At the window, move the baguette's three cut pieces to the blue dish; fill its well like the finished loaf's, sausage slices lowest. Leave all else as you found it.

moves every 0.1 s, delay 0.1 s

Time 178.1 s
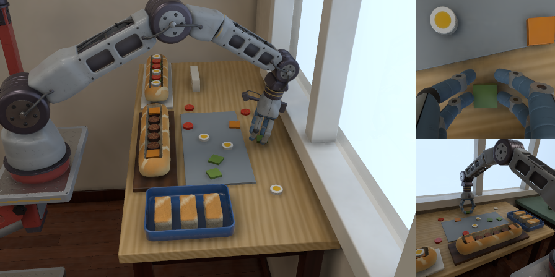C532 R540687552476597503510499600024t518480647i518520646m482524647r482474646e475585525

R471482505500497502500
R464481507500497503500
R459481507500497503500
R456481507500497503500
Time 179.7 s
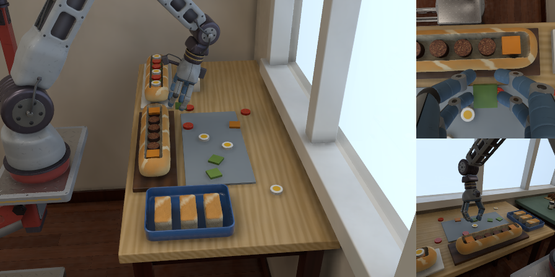C532 R474664562463593497491500600024t518480647i518520646m482524647r482474646e436544528

hold
hold
R500500500
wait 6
R495499500
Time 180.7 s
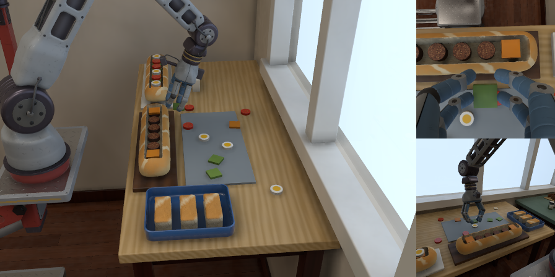C532 R473664562463593497491500600024t518480647i518520646m482524647r482474646e435544528

R489499499500499499500
R483500499500499498500
R477502498500500497500
R470504498500500497500
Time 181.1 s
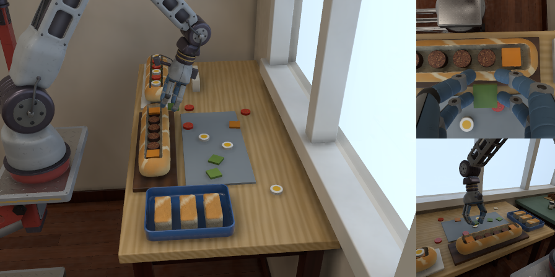C532 R467664562465593497490500600024t518480647i518520646m482524647r482474646e432542528

R466506498500500497500
R470511498500500497500
R477514498501500497500
R487516499
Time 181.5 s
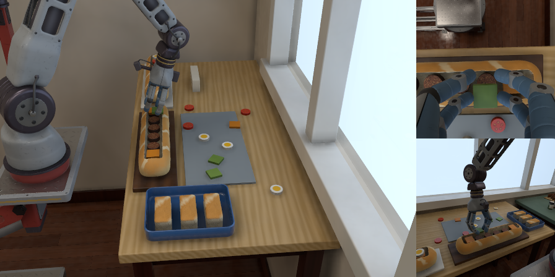C532 R454668561469595497490500600024t518480647i518520646m482524647r482474646e424537527

R496516499
R500512500
R500505500
R500502500
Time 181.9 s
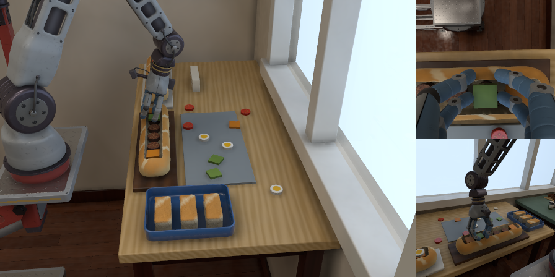C532 R452674561470595497490500600024t518480647i518520646m482524647r482474646e425539529

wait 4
Rt500499500i500501501
Rt500497500i500504501m500500499r500501500
Rt500493500i500507501m500503500r500498500
Rt500493500i500508500m500504500r500497500
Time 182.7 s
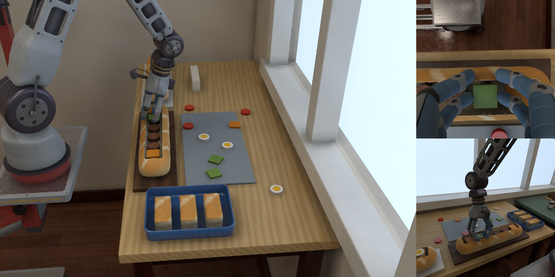C532 R452674561470595497490500600028t518478647i518522646m482524647r482474646e426539529

Rm500504500
Ri500503500
R500498500t500499500
R500494500
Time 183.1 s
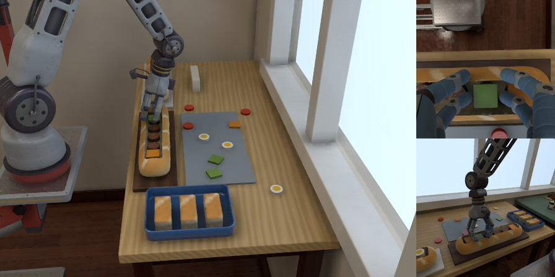C532 R452674561470595497490500600040t518472647i518528647m482528647r482471646e426539529

R501489499
R505484496499502500500
R512483491500504499500
R523490482500507499500
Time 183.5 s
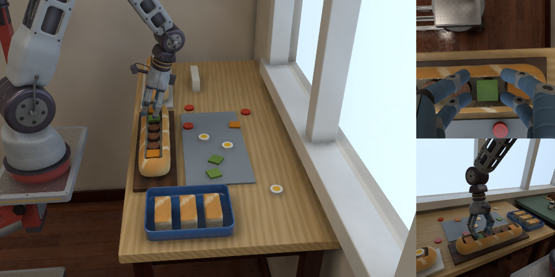C532 R453669560470595498493500600041t518472647i518528647m482529647r482471646e423537527

R533498474500511499500
R539505470500513499500
R540508469500513499500
R541511469499513498500
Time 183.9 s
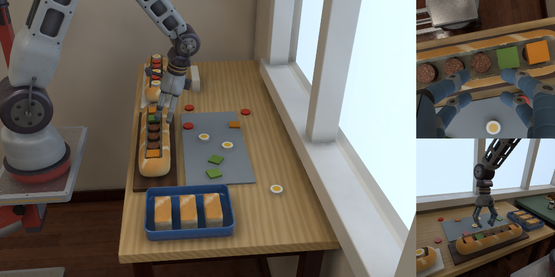C532 R468668548472596503509500600041t518472647i518528647m482529647r482471646e428537520

R540513469499513498500
R540514470499513498500
R539515471499513498500
R537516472499512498500
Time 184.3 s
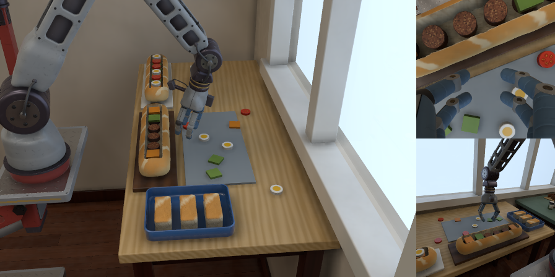C532 R486674535475596507529500596041t518472647i518528647m482529647r482471646e440543514

R534516474500511498500
R527515479500509499500
R520513485499507499500
R513511491499504499500
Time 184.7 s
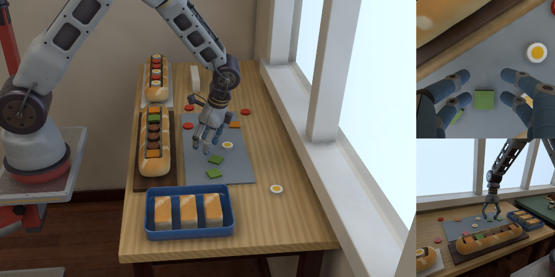C532 R499681525477597511543500590041t518472647i518528647m482529647r482471646e450549509

R507508495500502499500
R503505498
hold
hold
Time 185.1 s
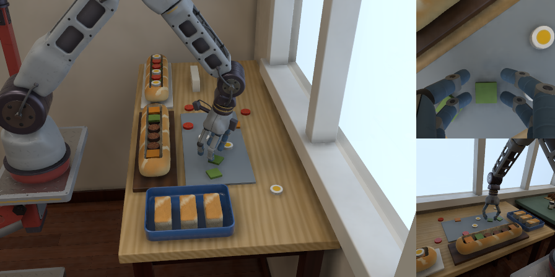C532 R502684523479597511546500589041t518472647i518528647m482529647r482471646e454552508

Rt500499500i500501500m500501500r500499500
R500502500t500497500i500503500m500502500r500498500
R500504500
R501505500i500502500
R500505500
R500506500
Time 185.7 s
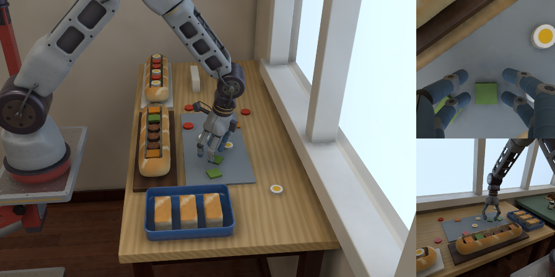C532 R502685523479597511546500589046t518469647i518531647m482530647r482470646e455553508

R500506500
R500506500
R500505500
R500504500
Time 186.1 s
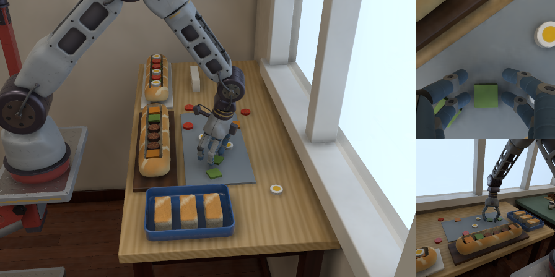C532 R502688523479597511546500589046t518469647i518531647m482531647r482470646e456554508

R500500500
hold
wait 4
R500501500499500500500t500501500i500499500
Rt500504500i500496500m500496500r500504500
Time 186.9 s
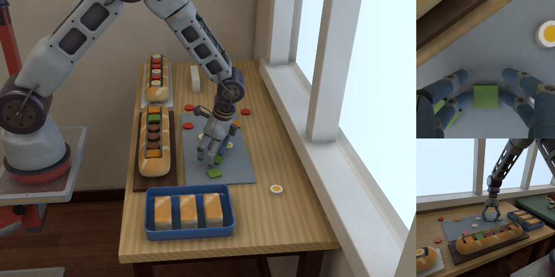C532 R502688523479597511546500589046t518469647i518531647m482531646r482469646e456555508

Rt500508500i500492500m500492500r500507500
R500501500500500501500t500510500i500490500m500489500r500510500
Rt500502500i500498500m500498500r500502500
Rt500500499i500499500m500499500r500501500
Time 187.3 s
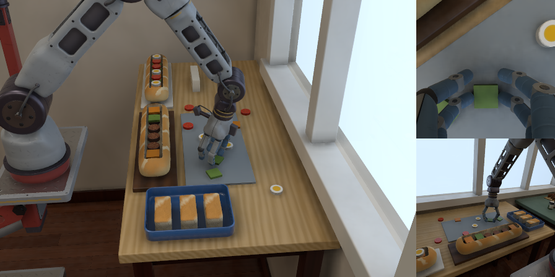C532 R502688523478597510546501589030t518477647i518523647m482525647r482475647e457555508

hold
hold
hold
R500498500
R499494501
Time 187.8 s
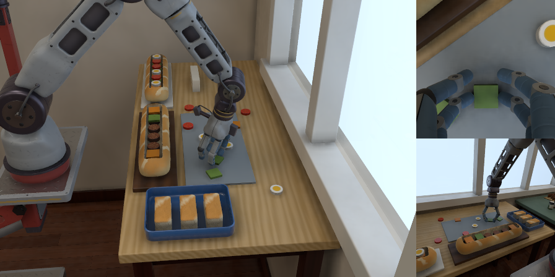C532 R502688523478597510546501589032t518476646i518524647m482526646r482475647e457555508

R496489504500498500500
R492484508500495501500
R486480513501492502500
R481479518501489503500
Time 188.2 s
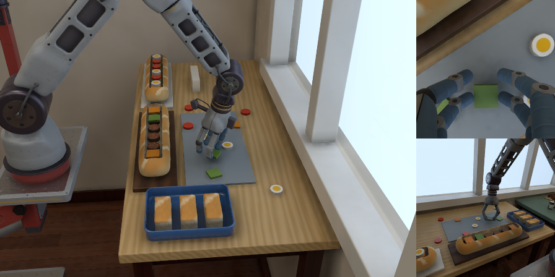C532 R499682526477597509541501591032t518476646i518524647m482526647r482475647e453552509

R477478522501487503500
R475478525501485504500
R473478525501484504500
R474480525501485504500
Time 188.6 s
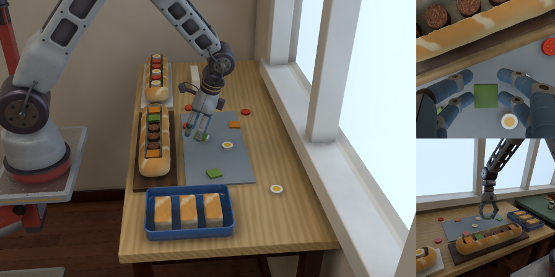C532 R489673535471595505521501598032t518476646i518524647m482526647r482475647e445546514

R475482525501486504500
R477484523501486504500
R480487519501488504500
R484492516500491503500
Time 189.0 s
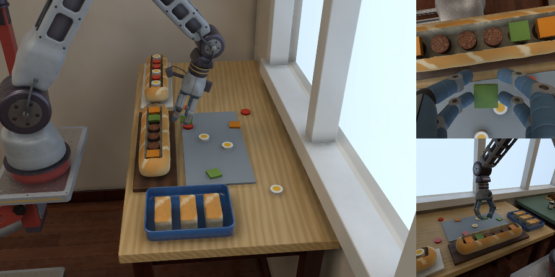C532 R478665545465594499500500600032t518476646i518524647m482526647r482475647e438542519

R489498512500493502500
R493500507500496501500
R497502503500498501500
hold
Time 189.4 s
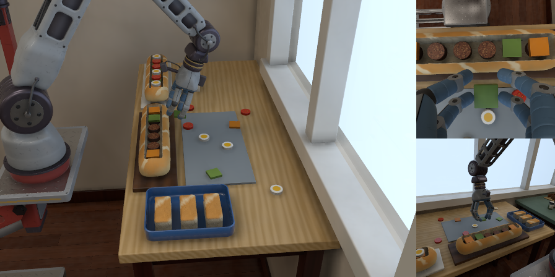C532 R474664549463593496491501600032t518476646i518524647m482526647r482475647e435542522

hold
hold
hold
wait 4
R495499499500500499500
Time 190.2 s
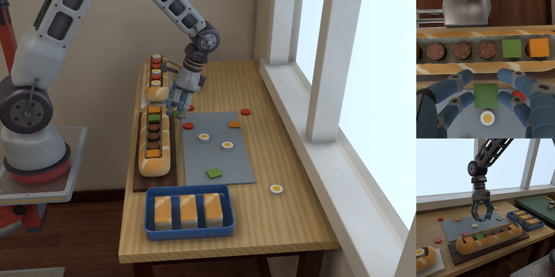C532 R474664550462593496490500600032t518476646i518524647m482526647r482475647e435542522

R489499499
R482500499501500498500
R477502498501500497500
R470503497500500497500
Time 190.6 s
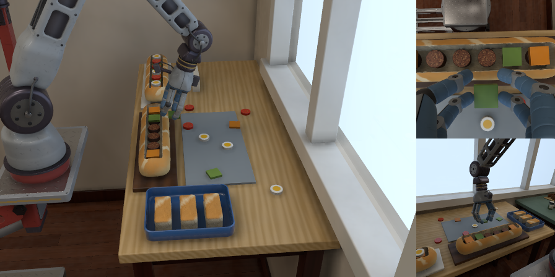C532 R468664549465594497490500600032t518476646i518524647m482526647r482475647e432540522

R466506497500500497500
R469510498500500497500
R477514498500500497500
R488517499
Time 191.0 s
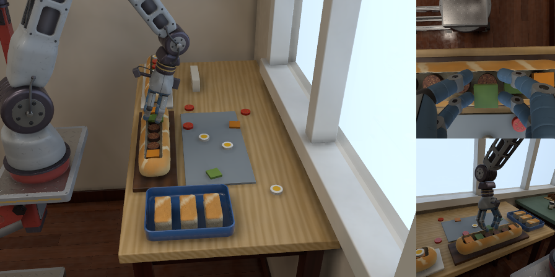C532 R455668548470595497490501600032t518476646i518524647m482526647r482475647e423535520

R496516500
R500512500
R500506500
hold
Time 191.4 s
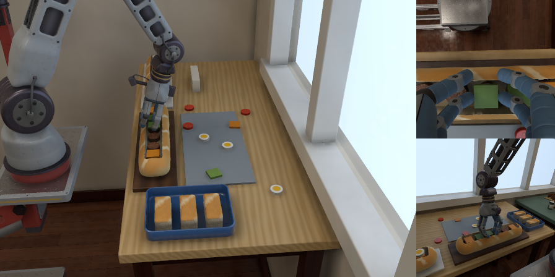C532 R453674548470595497490501600032t518476646i518524647m482526647r482475647e425537522

hold
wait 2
Rt500500501
Rt500498501i500502500m500501500r500499500
Rt500496501i500504500m500502500r500498500
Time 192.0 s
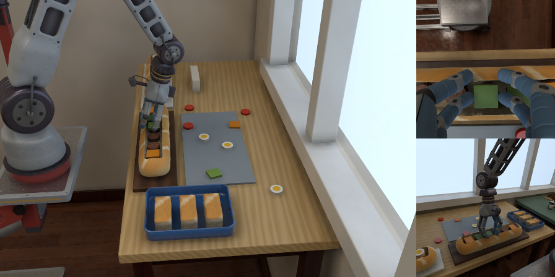C532 R453674548470595497490501600032t518476646i518524647m482526647r482475647e426537523

Rt500496500i500505500m500503500r500497500
Ri500503500
hold
R500498500
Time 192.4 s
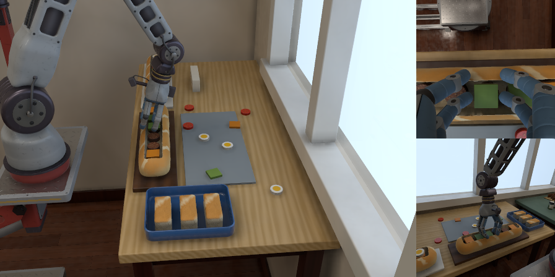C532 R453674548470595497490501600040t518472647i518528647m482528647r482472647e426537523

R500494500
R502489500
R507485502
R516486506501501500500
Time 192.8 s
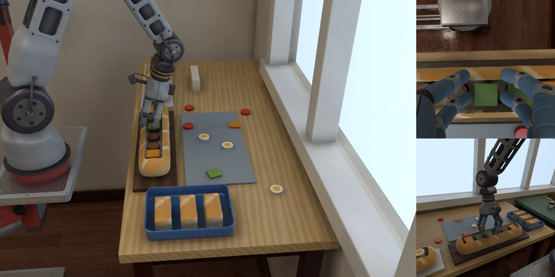C532 R453672548470595497490501600041t518472646i518528647m482528647r482472647e424536522

R528492511501502500500
R538499515500502499500
R543503517500502499500
R545505517500503499500
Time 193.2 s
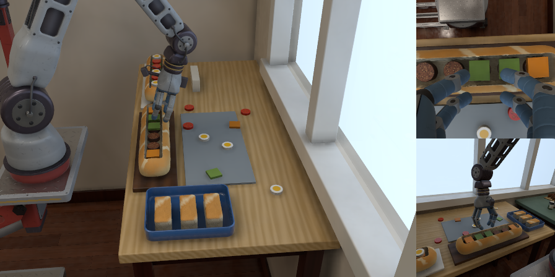C532 R465668552471596498493500600041t518472646i518528647m482528647r482472647e428538523

R546506517500503498500
R545507518500503498500
R545508518500503498500
R545510517500503498500
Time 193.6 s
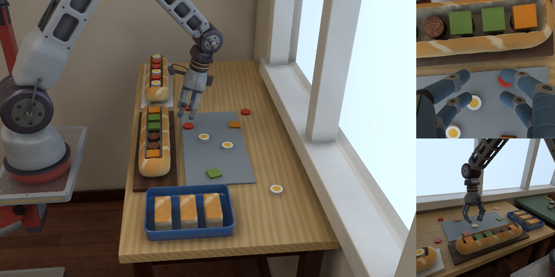C532 R485670560472596499497500600041t518472646i518528647m482529647r482472647e440547528

R545511517501503498500
R544513517501503499500
R541514516500503499500
R536515514500502498500
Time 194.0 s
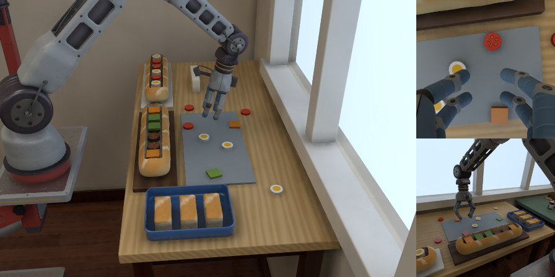C532 R504675567474597500501500600041t518472646i518528647m482529647r482472647e453559533

R529514512500502498500
R521514508
R512513505
R506509502
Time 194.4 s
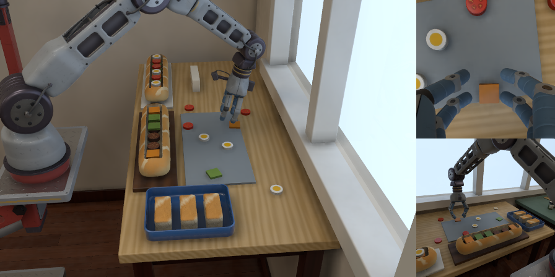C532 R518681572475597501504501600041t518472646i518528647m482529647r482472647e462571537

hold
hold
hold
R500501501t500497500i500503500m500502500r500497500
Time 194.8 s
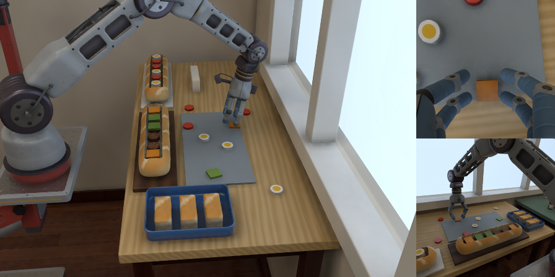C532 R519683573476597501504500600041t518472646i518528647m482529647r482472647e463573537

R499503501500501500500
R498505501t500498500m500502500
R498506501
R499506501
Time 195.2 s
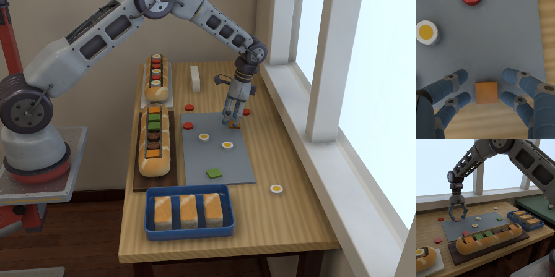C532 R519685573476597501505500600046t518469646i518531647m482530647r482469647e463573537

R500506500
R500505500
R500505500
R500505500
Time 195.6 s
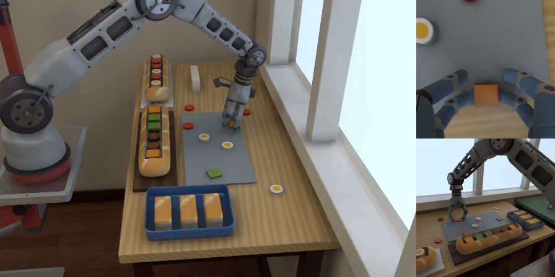C532 R519687573476597501505500600046t518469646i518531647m482531647r482469647e464574538

hold
R500500500
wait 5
Rt500502500i500498500m500498500r500502500
R500501500t500505500i500494500m500495500r500506500
R500501500499500500500t500509500i500491500m500491500r500509500
Rt500511500i500489500m500489500r500511500
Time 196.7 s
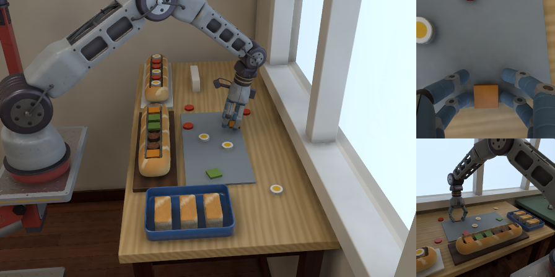C532 R519688573476597501505500600040t518472647i518528647m482528647r482471647e464575538

R500501500500500500500t500501500i500497500m500498500r500502500
Rt500499499i500499499m500498499r500501499
Rt500497500m500499499
hold
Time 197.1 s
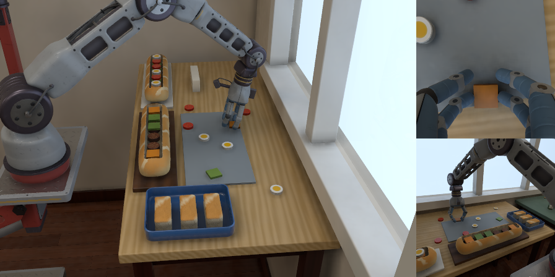C532 R519688573476597501505501600030t518476646i518522646m482525646r482475647e464575538

Ri500501500
Rr500501500
R500499500
R500495500
R497490497
R492486493500499501500
R485483487
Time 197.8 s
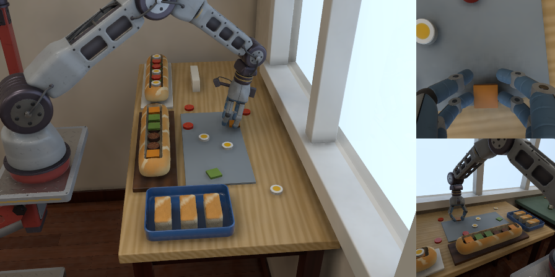C532 R518686573476597500505501600030t518476646i518523646m482525646r482475646e463573538

R478482482500498502500
R473480477500497503500
R470481473500497503500
R467480471500497503500
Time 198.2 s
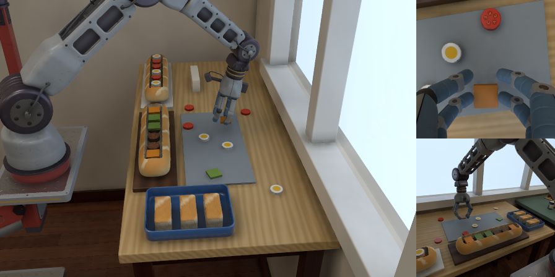C532 R509678565473596500502501600030t518476646i518523646m482525646r482475646e457563533

R467481471500497504500
R467483471500497504500
R466484471500496504500
R466485472499496504500
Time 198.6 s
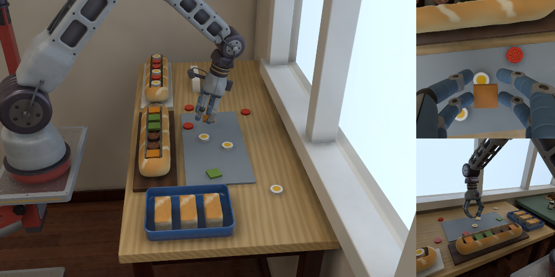C532 R495670553469595499498500600030t518476646i518523646m482525646r482475646e447551525

R468486473499497503500
R473489476500497503500
R477493480500498503500
R483499485499498502500
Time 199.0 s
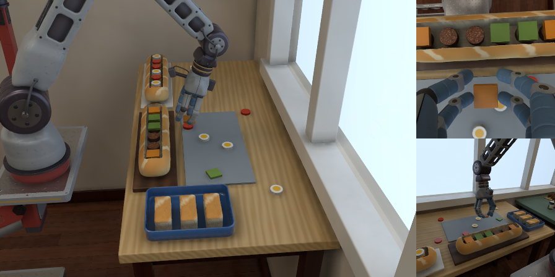C532 R480664541465594498493500600030t518476646i518523646m482525646r482475646e438542518

R489501490
R495502495
R498501498500500501500
hold
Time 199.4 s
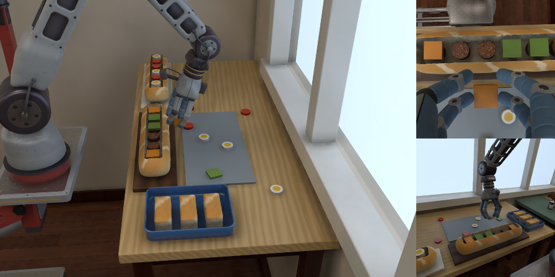C532 R475664536463593497491500600030t518476646i518523646m482525646r482475646e435540516

hold
hold
hold
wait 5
R495500500
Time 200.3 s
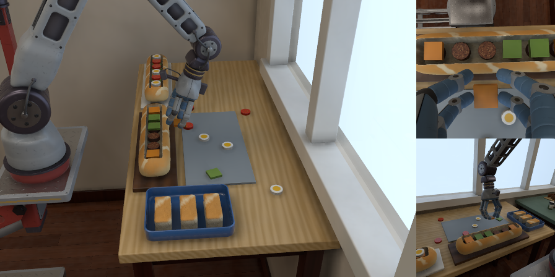C532 R475664536463593497491500600030t518476646i518523646m482525646r482475646e435540516

R489500499500500499500
R483500499500500498500
R477501499500500497500
R470504498500499497500
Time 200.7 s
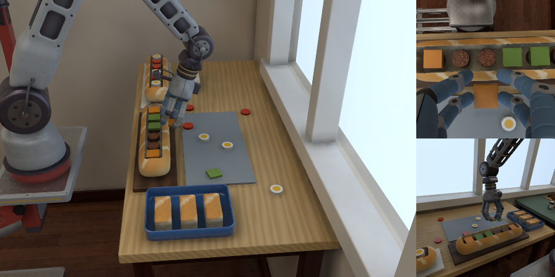C532 R469665536465593497491500600030t518476646i518523646m482525646r482475646e432538516

R466506497501499496500
R469510498501500497500
R476514498500500498500
R488517499500500499500
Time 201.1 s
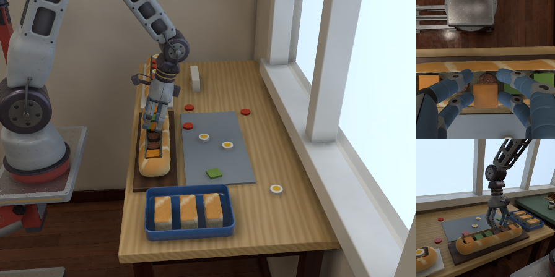C532 R456668535469595497490500600030t518476646i518523646m482525646r482475646e423534514

R496515500
R500511500
R500506500
hold
